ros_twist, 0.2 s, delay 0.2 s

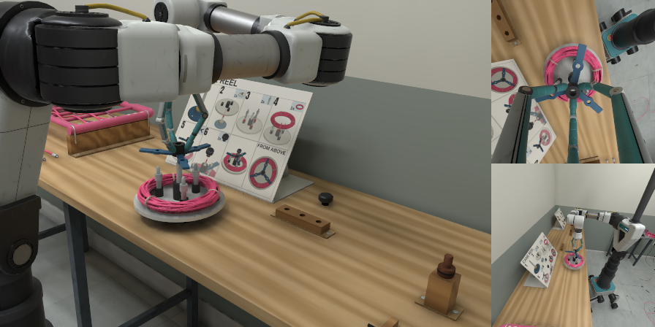R 453 -34 170, 0 0 -100, -47 88 0, 24, tips 0 -19 199, 16 9 200, -16 9 199. Camera -394 -666 522, 83 44 -35, 48 -88 2

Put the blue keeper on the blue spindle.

twist: {linear: {x: 0.001, y: -0.001, z: -0.060}, angular: {x: 0.02, y: 0.01, z: 0.03}}
gripper: {position: 0.009}
thumb: {thumb_x: 0.000, thumb_y: 0.000, thumb_z: 0.000}
index: {index_x: 0.000, index_y: 0.000, index_z: 0.000}
middle: {middle_x: 0.000, middle_y: 0.000, middle_z: 0.000}
